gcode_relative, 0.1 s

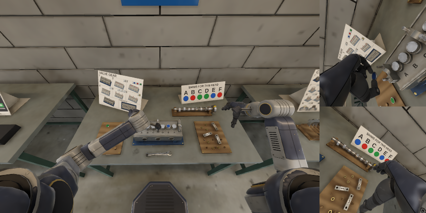R 467 -390 247, 0 0 -100, 100 0 0, 96, tips 15 -12 123, 21 106 124, 4 106 125, -13 107 122, -28 104 102. L 466 157 187, 2 46 -89, -100 5 1, 10, tips 18 -29 107, 18 -63 109, 6 -45 64, -10 -42 57, -22 -41 52. Base. Head 0 49. Camera 111 -1 742, 66 0 -75, 0 -100 0

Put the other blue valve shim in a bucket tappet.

T2 G91 G1 X4.0 Y-6.4 Z-12.0 A0.1 B-0.3 C0.9 S0.0
